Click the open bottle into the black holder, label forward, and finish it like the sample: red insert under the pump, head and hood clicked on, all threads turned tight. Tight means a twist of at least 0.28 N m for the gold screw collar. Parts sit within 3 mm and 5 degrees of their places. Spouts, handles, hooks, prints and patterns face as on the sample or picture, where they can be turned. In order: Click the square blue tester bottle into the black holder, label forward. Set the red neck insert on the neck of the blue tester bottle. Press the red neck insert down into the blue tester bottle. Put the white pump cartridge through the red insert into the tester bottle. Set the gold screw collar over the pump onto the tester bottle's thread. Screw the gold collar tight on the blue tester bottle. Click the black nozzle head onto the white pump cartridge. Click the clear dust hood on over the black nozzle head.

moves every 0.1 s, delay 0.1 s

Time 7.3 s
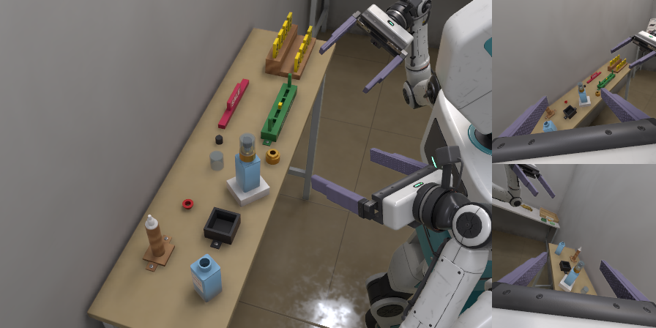C548 R552687489429526434430466562128e621741535 L539670400445539574583511555128e554707316

hold
B500500506
B500500520
L500500499 B500500537
R499500499 B500500551
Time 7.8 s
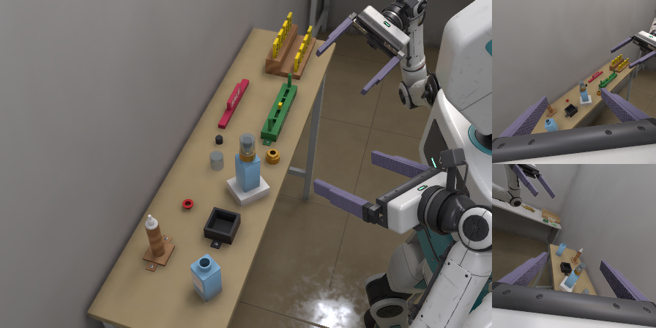C548 R549687486432526431427466560128e618741534 L539670396442539572580511558128e557707314

B500500559
R500500499 B500500559
B500500551
B500500536
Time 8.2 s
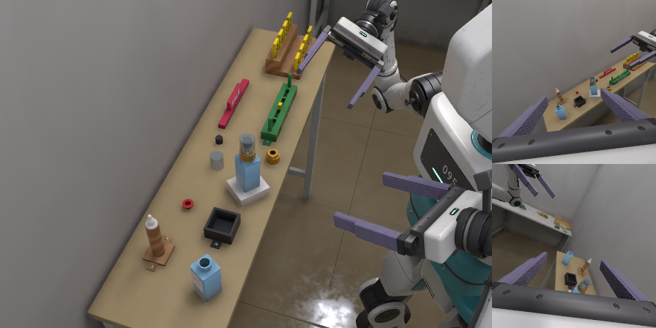C548 R538687471445526421418466546128e598741531 L544670381431539561569511571128e575707303

R500500501 B500500518
hold
R500500502
hold
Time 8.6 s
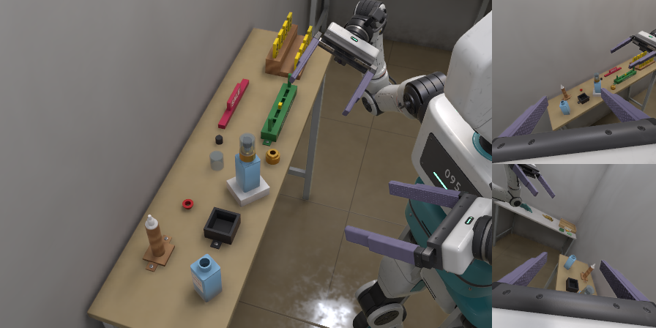C548 R536687467449526418416466542128e590741529 L546670377428539557566511575128e583707300

hold
hold
hold
Re487504494
Re475507489
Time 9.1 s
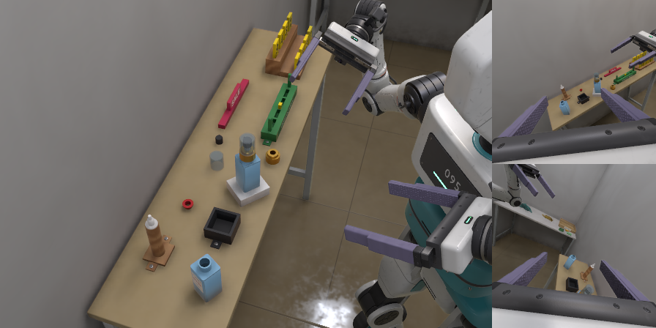C548 R536687467449526418416466542128e591741529 L546670377428539558566511575128e583707300

Re472506487
Re473504487
Re473503487
Re473502486
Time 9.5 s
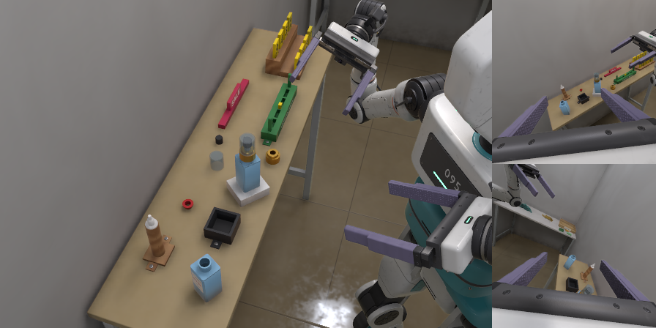C548 R536687467449525418416466542128e579744523 L546670377428539557566511575128e583707300

Re473500486
Re473499485
R498500499501500499460e477497489
R492502496502502498460e492496499
